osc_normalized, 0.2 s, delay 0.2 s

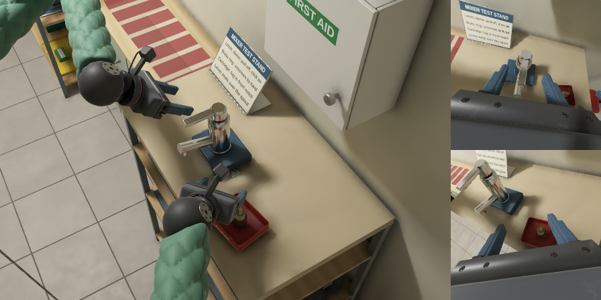R 716 14 180, 44 65 -62, 82 -57 0, 79. L 660 220 262, 73 23 -64, 30 -95 0, 65. Base. Camera 605 -571 1090, 12 60 -79, 98 -21 -1

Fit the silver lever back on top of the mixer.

[0.000, 0.000, 0.000, 0.000, 0.000, 0.000, -0.43, 0.003, 0.001, -0.002, 0.000, 0.000, 0.000, -0.17, 0.000, 0.000, 0.000]
